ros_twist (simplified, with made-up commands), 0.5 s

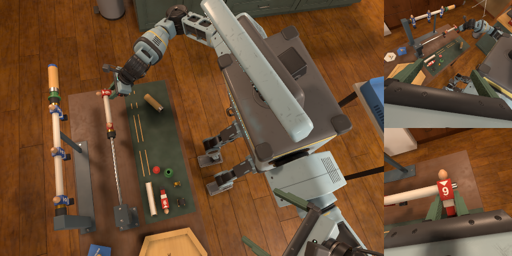R 540 -341 128, 61 -4 -79, -7 -100 0, 28. L 253 291 557, 37 -65 -66, -83 -55 8, 110. Base. Camera 445 239 1075, -19 -32 -93, -95 31 9

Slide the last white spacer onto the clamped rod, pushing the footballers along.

right_twist: {linear: {x: 0.002, y: 0.019, z: 0.000}, angular: {x: 0.00, y: 0.00, z: 0.00}}
right_gripper: {position: 0.041}
left_twist: {linear: {x: 0.000, y: 0.000, z: 0.000}, angular: {x: 0.00, y: 0.00, z: 0.00}}
left_gripper: {position: 0.110}
cmd_vel: {linear: {x: 0.000, y: 0.000}, angular: {z: 0.000}}
